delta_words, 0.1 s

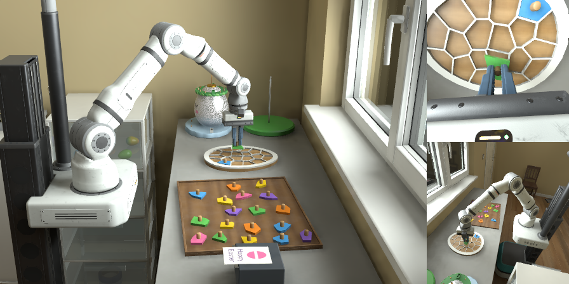R 94 744 1980, 0 100 0, -99 0 -16, 11. Camera 809, 0 35 94, 100 0 0

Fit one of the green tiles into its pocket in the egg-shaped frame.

R down 7 close 11
